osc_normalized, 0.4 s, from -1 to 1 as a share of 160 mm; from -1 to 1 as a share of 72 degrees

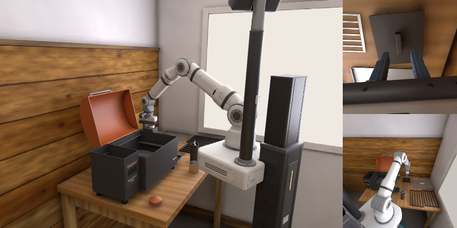R 691 116 109, 0 0 -100, 85 53 0, 36. Base. Camera -636 1012 631, 75 -62 -23, -63 -77 2

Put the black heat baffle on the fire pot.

[-0.001, 0.000, -0.010, -0.005, -0.001, 0.003, 0.34, 0.000, 0.000, 0.000]
